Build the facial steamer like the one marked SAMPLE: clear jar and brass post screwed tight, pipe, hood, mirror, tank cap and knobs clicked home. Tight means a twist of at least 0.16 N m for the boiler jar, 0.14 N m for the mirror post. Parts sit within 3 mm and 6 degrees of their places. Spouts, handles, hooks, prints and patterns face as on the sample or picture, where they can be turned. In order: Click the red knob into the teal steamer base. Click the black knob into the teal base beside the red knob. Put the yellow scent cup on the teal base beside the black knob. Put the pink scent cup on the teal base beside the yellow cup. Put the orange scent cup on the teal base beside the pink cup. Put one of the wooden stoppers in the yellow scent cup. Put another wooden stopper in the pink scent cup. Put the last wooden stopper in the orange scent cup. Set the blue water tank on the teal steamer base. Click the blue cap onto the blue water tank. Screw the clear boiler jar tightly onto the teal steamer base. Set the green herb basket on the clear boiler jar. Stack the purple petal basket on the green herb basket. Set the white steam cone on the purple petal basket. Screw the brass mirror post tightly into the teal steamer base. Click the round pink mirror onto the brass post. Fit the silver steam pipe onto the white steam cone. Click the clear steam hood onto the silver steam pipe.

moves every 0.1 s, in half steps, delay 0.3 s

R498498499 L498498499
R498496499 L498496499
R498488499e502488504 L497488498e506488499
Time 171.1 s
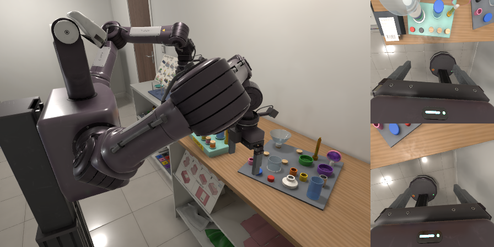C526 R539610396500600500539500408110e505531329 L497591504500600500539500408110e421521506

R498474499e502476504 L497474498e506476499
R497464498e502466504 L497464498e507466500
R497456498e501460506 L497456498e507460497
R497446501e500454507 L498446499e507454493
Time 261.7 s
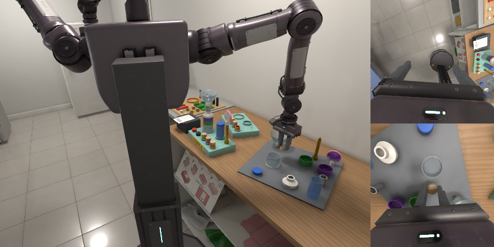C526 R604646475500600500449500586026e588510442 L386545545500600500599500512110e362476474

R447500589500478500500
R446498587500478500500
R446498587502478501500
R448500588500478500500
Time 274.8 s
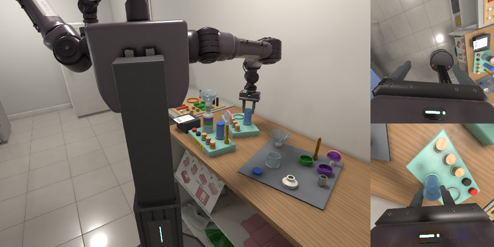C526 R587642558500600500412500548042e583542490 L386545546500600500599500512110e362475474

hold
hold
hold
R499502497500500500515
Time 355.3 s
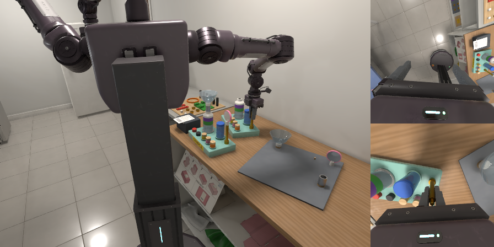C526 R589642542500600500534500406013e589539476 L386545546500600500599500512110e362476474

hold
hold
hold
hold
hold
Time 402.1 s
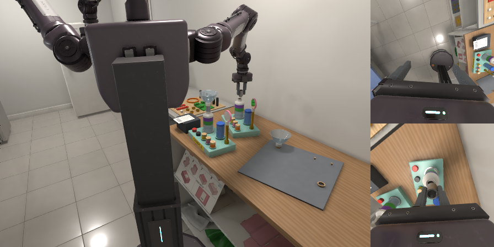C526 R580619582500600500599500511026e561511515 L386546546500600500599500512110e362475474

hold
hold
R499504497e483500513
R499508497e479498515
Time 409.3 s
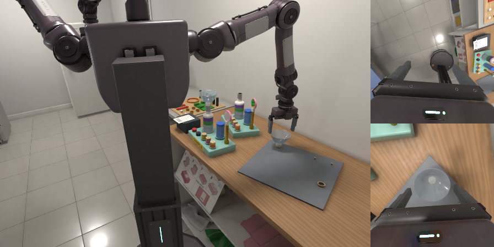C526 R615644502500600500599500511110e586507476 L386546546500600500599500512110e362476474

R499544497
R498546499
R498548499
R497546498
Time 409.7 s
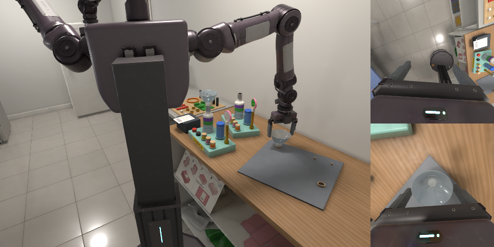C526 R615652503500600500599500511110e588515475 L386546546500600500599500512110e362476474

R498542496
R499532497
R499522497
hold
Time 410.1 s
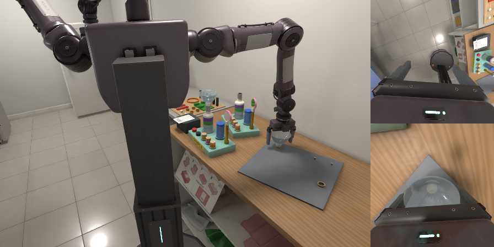C526 R615663503499600500599501511110e591527471 L386546546500600500599500512110e362476474

R497500498
hold
hold
hold
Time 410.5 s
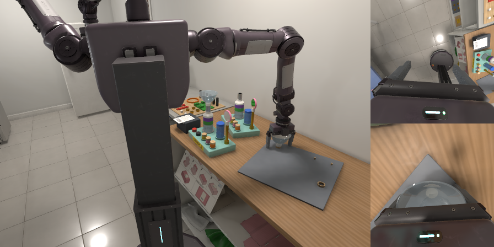C526 R615666503500600500599500511110e591531469 L386546546500600500599500512110e362476474

hold
R499498497500500500495
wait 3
R497498498500500500495
hold
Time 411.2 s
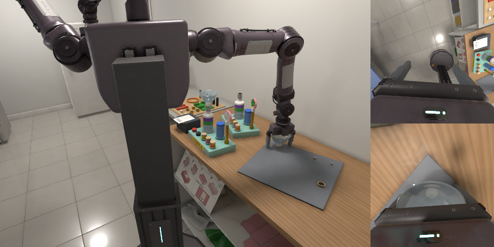C526 R615666503500600500599500511107e591532469 L386546546500600500599500512110e362476474

R499496497501500498495
R499496497
R499498497500500500495
hold
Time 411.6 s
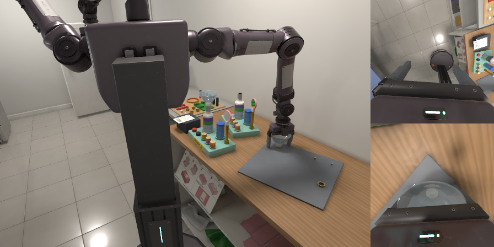C526 R615666503500600500599500511101e591531469 L386546546500600500599500512110e362476474

R498484499
R498460496
R500442512
R505440538e492460524
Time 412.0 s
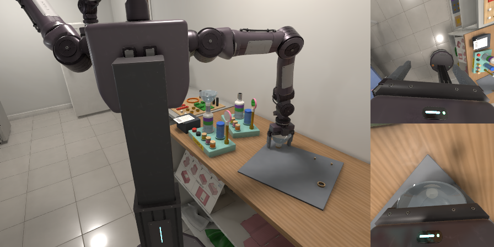C526 R615666503500600500599500511100e591530470 L386546546500600500599500512110e362476474

R510444563e496488514
R515448582
R512454583e508544486
R511464561e509574470
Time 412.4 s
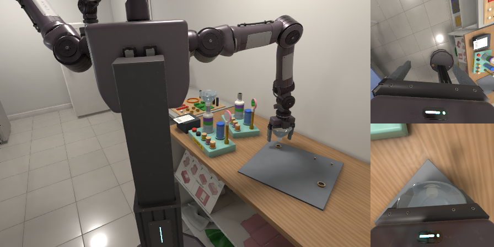C526 R616654508500600500599500511100e589521474 L386546546500600500599500512110e362476474

R508470545501500498500e505600465
R499470539e496600483
R497468536
R490466550
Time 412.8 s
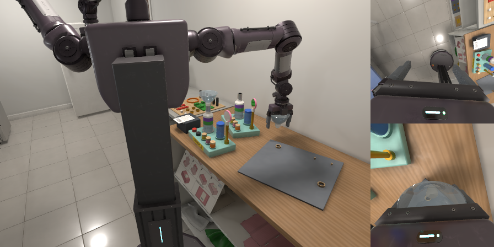C526 R619646526500600501599500511100e591535470 L386546546500600500599500512110e362476474

R491464556498500499500
R489464559
R485462559
R482460555e480502558
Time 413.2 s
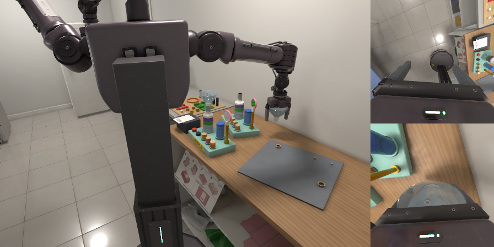C526 R619640536500600500599500511100e588548474 L386545545500600500599500512110e362476474

R478460555e483480558
R471458558e483466558
R464456558e481462557
R454454559e479460557
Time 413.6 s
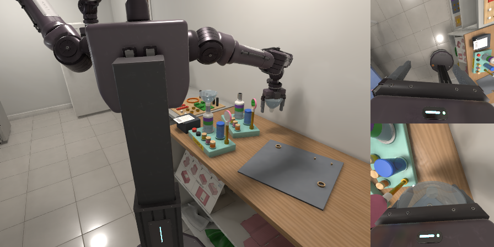C526 R616632549500600499599500512100e584549486 L386546546500600500599500512110e362476474

R442450563e474456557
R432448564e470456556
R425450560e467460557
R420462554e464470551
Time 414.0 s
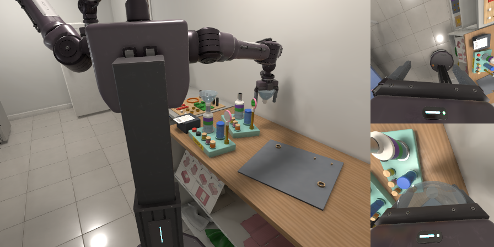C526 R607623562500600500599500511100e580539497 L386546546500600500599500512110e362476474

R415478551e460482553
R424490542e460488546
R442494532e464490539
R463496517e476494527
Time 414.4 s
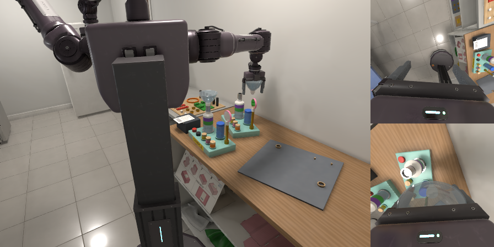C526 R591615576500600500599500511100e573532507 L386546546500600500599500512110e362475474

R479496508e481496516
R488498500e486496510
Re491500511
hold
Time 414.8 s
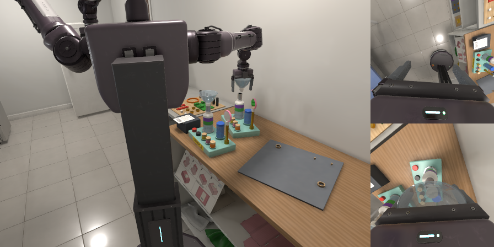C526 R580614583500600500599500511100e569530511 L386546546500600500599500512110e362476474

hold
hold
hold
hold
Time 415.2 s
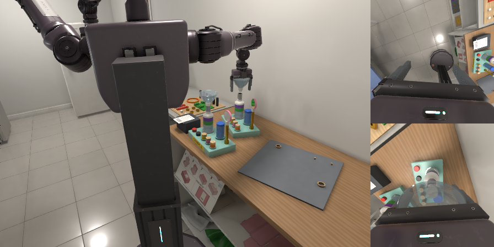C526 R579614583500600500599500511100e569530511 L386545546500600500599500512110e362476474

R497496493
hold
hold
hold
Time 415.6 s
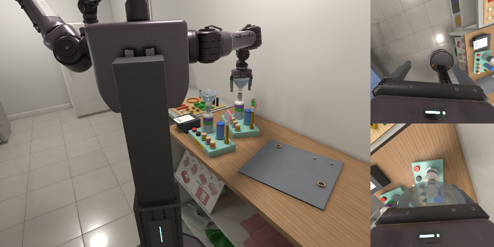C526 R579614583500600500599500511100e569530511 L386546546500600500599500512110e362476474

R496498495
R496504495
R496512495
R496514495e490500508
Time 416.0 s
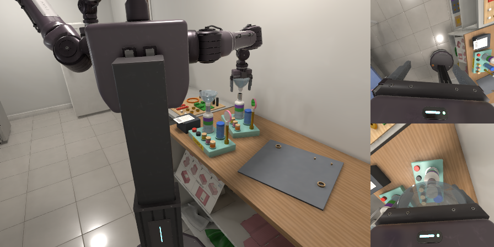C526 R579614583500600500599500511100e569530511 L386546546500600500599500512110e362476474

R498510496e490498508
R498508496e491502511
R498508496e489502510
R496510495e491500511
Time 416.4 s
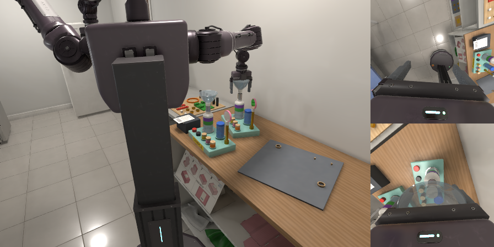C526 R579617583500600500599500511100e569530511 L386546546500600500599500512110e362476474

R496510495e490502508
hold
R498500496500500500505
R499498497500500500505
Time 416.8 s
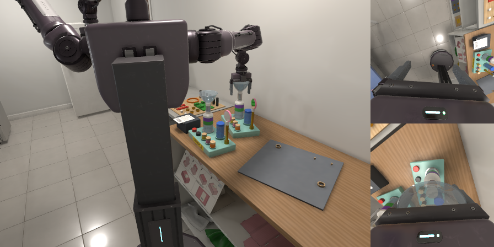C526 R579620583500600500599500511100e569530512 L386546546500600500599500512110e362475474

hold
hold
hold
hold
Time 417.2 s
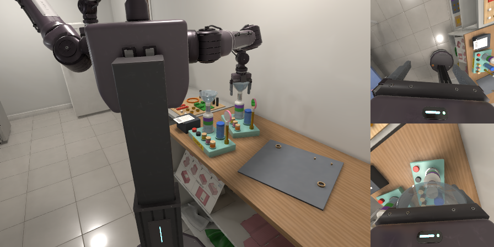C526 R579620583500600500599500511099e568530512 L386546546500600500599500512110e362475474

hold
R499502494
R499504494
R499506494500500500505
R498506496500500500505
R499506497500500500505
R499508497500500500505
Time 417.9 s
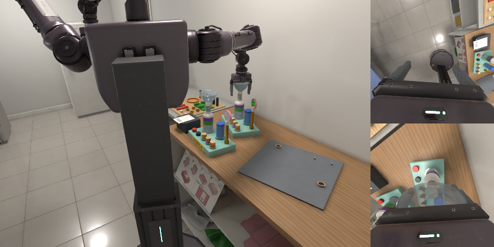C526 R579620582500600500599500511097e568531512 L386546546500600500599500512110e362475474

R498516496
R499524494500500500505
R500532496
R500538496500500500505 L503500502
